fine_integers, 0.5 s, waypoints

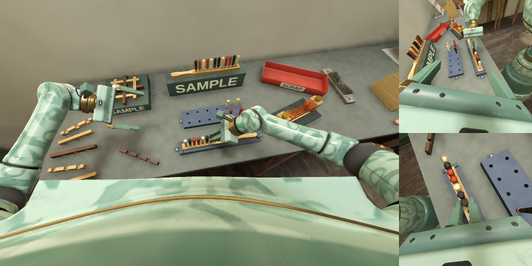R 363 -61 77, 7 59 -80, 100 -7 3, 14. L 391 208 241, 8 -89 -44, -92 11 -38, 110. Camera 85 -1 678, 45 -1 -90, -1 -100 0
36346,-6088,7663,-19321,-18154,-6691,1424,39055,20765,24092,13095,-18856,12365,11000

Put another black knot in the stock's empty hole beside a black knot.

36338,-6053,7468,-19329,-18147,-6701,3022,39039,20749,24099,13093,-18861,12369,11000
